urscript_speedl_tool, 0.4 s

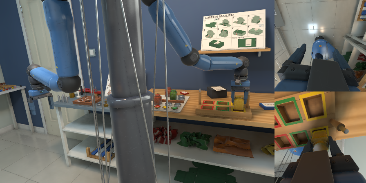R 578 388 1074, -1 100 0, 91 0 -42, 55. L -562 339 1014, 0 100 0, 61 0 79, 94. Base. Camera 1284, -2 26 97, 100 7 0

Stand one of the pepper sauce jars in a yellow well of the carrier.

speedl(in_tool([0.001, 0.001, 0.067, 0.01, 0.02, 0.00]), a=5) # right
rq_move(119) # right
speedl(in_tool([0.000, 0.000, 0.000, 0.00, 0.00, 0.00]), a=5) # left
rq_move(0) # left
set_base([0.000, 0.000, 0.000])
